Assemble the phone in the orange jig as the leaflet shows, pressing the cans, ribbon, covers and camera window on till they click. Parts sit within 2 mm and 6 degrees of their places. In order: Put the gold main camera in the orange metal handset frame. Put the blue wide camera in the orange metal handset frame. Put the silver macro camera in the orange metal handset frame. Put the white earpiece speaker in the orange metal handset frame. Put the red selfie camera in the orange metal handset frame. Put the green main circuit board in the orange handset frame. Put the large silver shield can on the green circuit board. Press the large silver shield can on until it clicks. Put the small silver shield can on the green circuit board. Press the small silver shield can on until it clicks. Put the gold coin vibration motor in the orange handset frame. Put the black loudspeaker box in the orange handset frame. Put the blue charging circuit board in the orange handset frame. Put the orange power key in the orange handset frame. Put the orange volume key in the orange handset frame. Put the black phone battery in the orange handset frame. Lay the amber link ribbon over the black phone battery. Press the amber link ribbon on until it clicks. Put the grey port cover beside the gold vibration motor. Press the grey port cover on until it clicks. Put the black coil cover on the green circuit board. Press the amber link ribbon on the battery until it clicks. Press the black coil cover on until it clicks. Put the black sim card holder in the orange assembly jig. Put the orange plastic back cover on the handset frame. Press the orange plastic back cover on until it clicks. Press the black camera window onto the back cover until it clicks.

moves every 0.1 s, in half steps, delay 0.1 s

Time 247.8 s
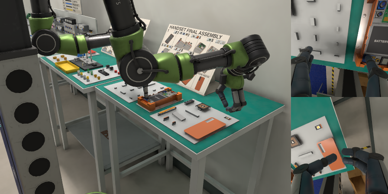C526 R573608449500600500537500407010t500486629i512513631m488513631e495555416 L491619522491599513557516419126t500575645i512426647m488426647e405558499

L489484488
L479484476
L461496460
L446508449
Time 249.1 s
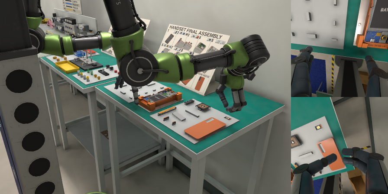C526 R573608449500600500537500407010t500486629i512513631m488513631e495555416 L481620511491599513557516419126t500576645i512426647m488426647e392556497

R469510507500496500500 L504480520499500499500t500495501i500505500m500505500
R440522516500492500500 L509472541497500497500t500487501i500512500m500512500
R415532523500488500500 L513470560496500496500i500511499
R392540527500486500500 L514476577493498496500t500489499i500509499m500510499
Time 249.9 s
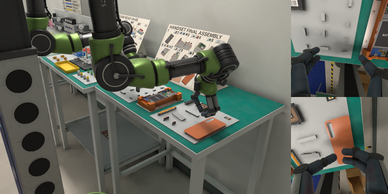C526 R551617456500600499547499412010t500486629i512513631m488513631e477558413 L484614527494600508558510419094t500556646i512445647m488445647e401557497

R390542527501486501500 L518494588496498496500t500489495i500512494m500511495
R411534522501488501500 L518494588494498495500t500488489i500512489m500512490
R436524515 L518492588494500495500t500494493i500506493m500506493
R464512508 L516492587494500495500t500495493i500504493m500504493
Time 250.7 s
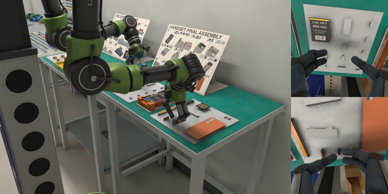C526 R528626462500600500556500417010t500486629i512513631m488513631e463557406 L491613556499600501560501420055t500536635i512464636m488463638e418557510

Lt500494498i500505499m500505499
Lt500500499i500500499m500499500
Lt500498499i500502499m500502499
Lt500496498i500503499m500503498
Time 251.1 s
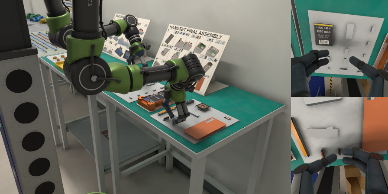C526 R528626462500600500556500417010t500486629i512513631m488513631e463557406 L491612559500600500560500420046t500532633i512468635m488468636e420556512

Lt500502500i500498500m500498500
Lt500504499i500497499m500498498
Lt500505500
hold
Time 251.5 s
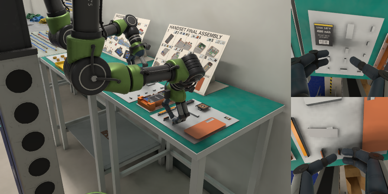C526 R528626462500600500556500417010t500486629i512513631m488513631e463557406 L491612559500600500560500420048t500532632i512468634m488467635e420556512

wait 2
R500504497501498499500
R500510497501494499500
R498512496501492499500
R499512499500490500500
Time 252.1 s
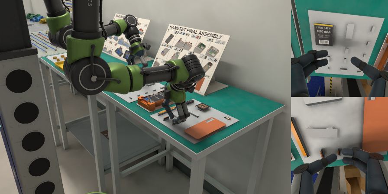C526 R528627462500600500557500418010t500486629i512513631m488513631e463557406 L491612559500600500560500420051t500535632i512466633m488466633e420556512

R499510499
R499508499
hold
hold
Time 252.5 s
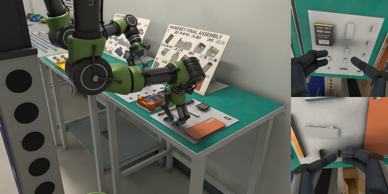C526 R528629462500600500561500421010t500486629i512513631m488513631e464557407 L491612559500600500560500420051t500535632i512466633m488466633e420556512

hold
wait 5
Rt500505501i500495500m500495500
hold
Rt500505500i500495500m500495500
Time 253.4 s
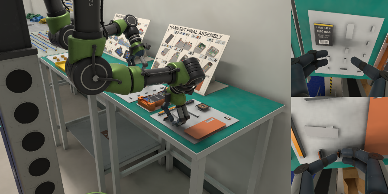C526 R528629462500600500561500421006t500488630i512511631m488511631e464557407 L491612559500600500560500420051t500535632i512466633m488466633e420556512

Rt500506500i500495500m500495500
Rt500502499i500499499m500499499
Rt500502499i500498499m500498499
hold
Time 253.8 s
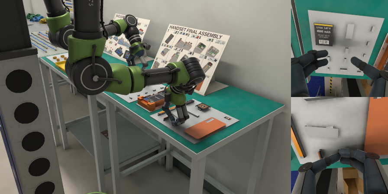C526 R528629462500600500561500421000t500493629i512508631m488508631e464557407 L491612559500600500560500420051t500535632i512466633m488466633e420556512

Rt500502499i500498499m500498499
hold
hold
hold
R495494512
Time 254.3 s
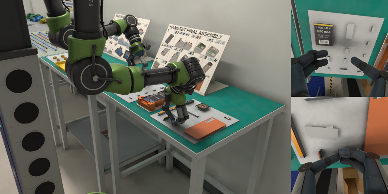C526 R528629462500600500561500421000t500493629i512507630m488507630e464557407 L491612559500600500560500420051t500535632i512466633m488466633e420556512

R489486528
R479472556
R469462580
R460462599
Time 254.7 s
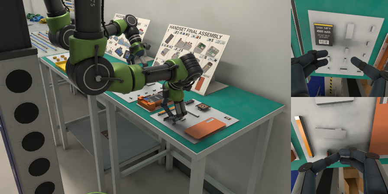C526 R526626467500600500561500421000t500493629i512507630m488507630e465557406 L491612559500600500560500420051t500535632i512466633m488466633e420556512

R456470609
R455480613
R454490614
R454496614
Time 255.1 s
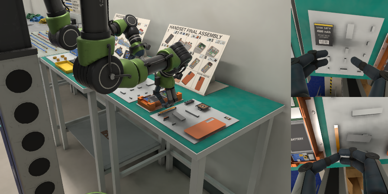C526 R519622486501600499561499421000t500493629i512507630m488507630e471557408 L491612559500600500560500420051t500535632i512466633m488466633e420556512

R455498613
R457500611501502501500
R458500604
R465500584
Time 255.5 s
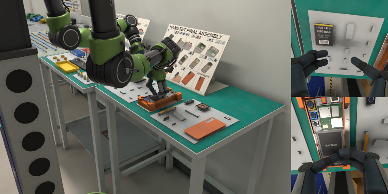C526 R513622503500600499561499420000t500493629i512507630m488507630e477558416 L491612559500600500560500420051t500535632i512466633m488466633e420556512

R475502558
R486504531 L499498499
R494504513
R497504503
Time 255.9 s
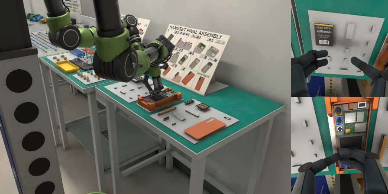C526 R508622515500600499560499420000t500493629i512507630m488507630e481557424 L491612559500600500560500420051t500535632i512466633m488466633e420556512

hold
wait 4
R500498497
R501498496
hold
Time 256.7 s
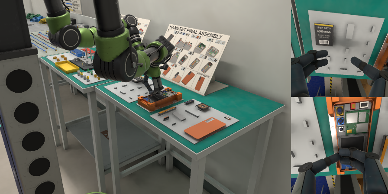C526 R508623515500600500560500420000t500493629i512507630m488507630e481557424 L491612559500600500560500420051t500535632i512466633m488466633e420556512

R500500497
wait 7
R500500497
R500502497
hold
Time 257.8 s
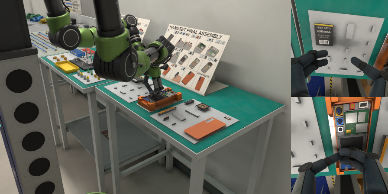C526 R508623515500600500560500420000t500493629i512507630m488507630e481557424 L491612559500600500560500420051t500535632i512466633m488466633e420556512

hold
hold
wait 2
R497498500t500503498i500499500m500499500
hold
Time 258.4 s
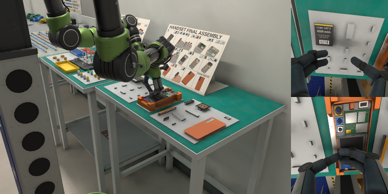C526 R508623515500600500560500420000t500493629i512507630m488507630e481557424 L491612559500600500560500420051t500535632i512466633m488466633e420556512

hold
hold
R501500499
hold
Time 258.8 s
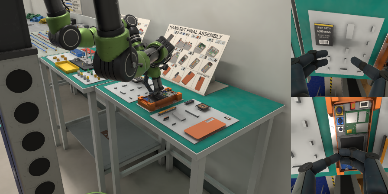C526 R508623515500600500560500420000t500493629i512507631m488507631e481557424 L491612559500600500560500420051t500535632i512466633m488466633e420556512

hold
hold
R499500499
R499502499
R499504499
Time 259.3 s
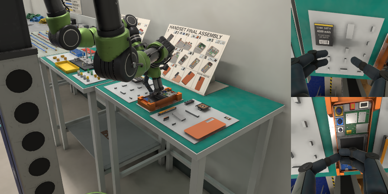C526 R508623515500600500560500420000t500493629i512507631m488507631e481557424 L491612559500600500560500420051t500535632i512466633m488466633e420556512

R499504499
hold
hold
R500500497
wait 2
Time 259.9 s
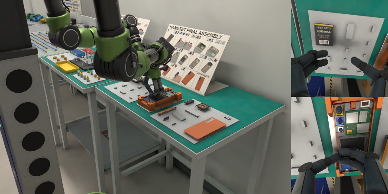C526 R508624515500600500560500420000t500493629i512507631m488507631e481557424 L491612559500600500560500420051t500535632i512466633m488466633e420556512

R499500501t500501499
R496500504t500499500i500499500m500499500
R493500507t500498500i500502500m500502500
R493498507t500497500i500504500m500504500
Rt500496500i500504500m500504500
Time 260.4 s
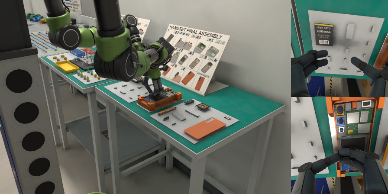C526 R508625516500600500560500420000t500492629i512508631m488508631e481557425 L491612559500600500560500420051t500535632i512466633m488466633e420556512

hold
Ri500502499m500502499
Ri500501499m500501499
hold
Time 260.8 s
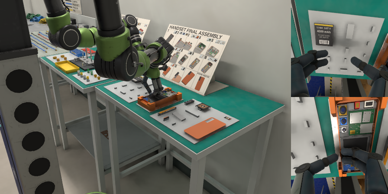C526 R507624516500600500560500420006t500489629i512512631m488512631e481557425 L491612559500600500560500420051t500535632i512466633m488466633e420556512

R501498496t500499500i500499500m500499500
hold
hold
hold
hold
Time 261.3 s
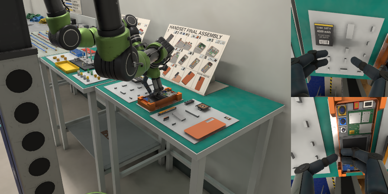C526 R508624516500600500560500420007t500488629i512512631m488512631e481557425 L491612559500600500560500420051t500535632i512466633m488466633e420556512

R491492486t500500501
R481486470
R469480445
R458476427
R459480429
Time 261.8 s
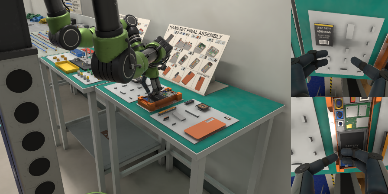C526 R506623514500600500560500420007t500488630i512512631m488512631e479557420 L491612559500600500560500420051t500535632i512466633m488466633e420556512

R467486444
R481494467
hold
R496498496
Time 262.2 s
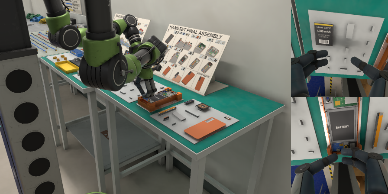C526 R500620502500600500560500420007t500488630i512512631m488512631e474558410 L491612559500600500560500420051t500535632i512466633m488466633e420556512

hold
hold
hold
R508500485
